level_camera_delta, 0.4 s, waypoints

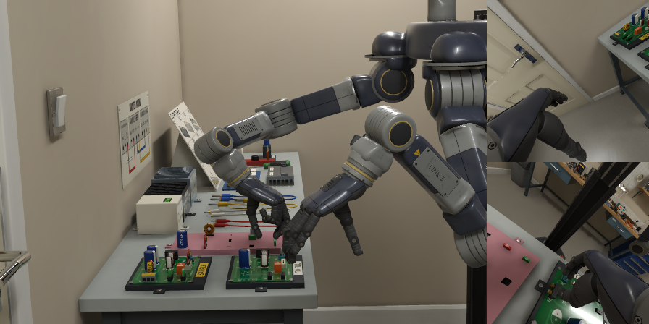R 39 467 1797, 0 100 1, 100 0 -3, 24, tips 15 28 125, 23 67 126, 6 66 125, -10 40 66, -21 39 60. L 124 383 1336, 0 100 0, 99 0 12, 96, tips 15 12 123, 21 -106 124, 4 -106 125, -13 -107 122, -28 -104 102. Base. Camera 1339, -1 17 99, 100 3 0

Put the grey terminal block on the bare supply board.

R479501645500501500499t500500500i500500500l501501500 L500500500500500500500 B500500500
